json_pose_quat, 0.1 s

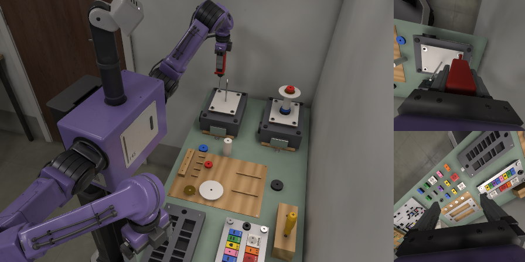R 368 -332 373, 0 0 -100, 29 96 0, 94. L 124 698 276, 0 0 -100, -17 99 0, 46. Base. Camera 630 -636 1092, -32 68 -66, 90 44 1
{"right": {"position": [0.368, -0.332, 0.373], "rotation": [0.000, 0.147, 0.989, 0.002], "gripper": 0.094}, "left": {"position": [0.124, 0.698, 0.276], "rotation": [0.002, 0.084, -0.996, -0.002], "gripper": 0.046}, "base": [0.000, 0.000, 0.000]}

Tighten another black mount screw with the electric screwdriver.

{"right": {"position": [0.369, -0.329, 0.373], "rotation": [0.000, 0.147, 0.989, 0.001]}, "left": {"position": [0.124, 0.699, 0.267], "rotation": [0.003, 0.084, -0.996, 0.003], "gripper": 0.036}}
